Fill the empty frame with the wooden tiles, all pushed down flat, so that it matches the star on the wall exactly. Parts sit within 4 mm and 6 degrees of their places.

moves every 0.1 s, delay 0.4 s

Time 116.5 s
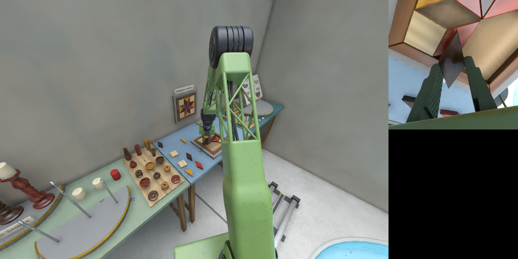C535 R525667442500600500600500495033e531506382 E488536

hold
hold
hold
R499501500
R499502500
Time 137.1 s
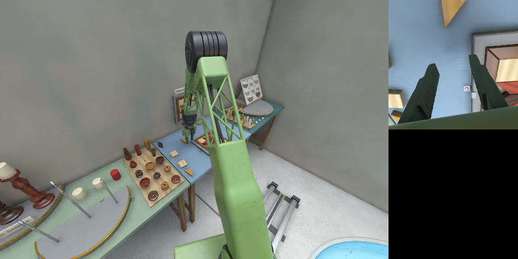C535 R484668444500600500560500580047e502510381 E488536

R448503502500496500500
R449504502500496501500
R453507502500496501500
R458509502500496500500
R466511502500496500500
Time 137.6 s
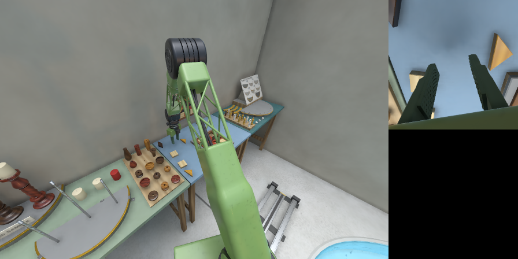C535 R456668445501600500553499584047e485515379 E488536

R476510501500496500500
R485507501
R492504501501499501500
R497502500
hold
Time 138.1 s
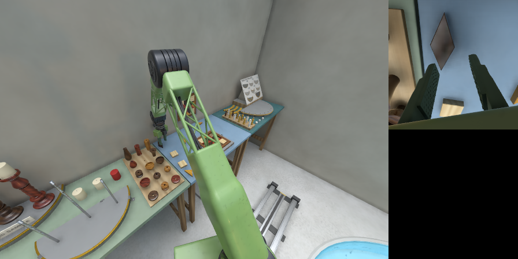C535 R434672446501600500547500588047e472523380 E488536

hold
hold
R500505500
R501509500
R501509500
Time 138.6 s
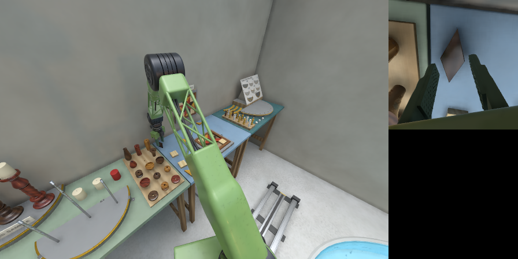C535 R431674446500600500545500589047e471524380 E488536

R501506500500500500479
R500504500
hold
hold
hold
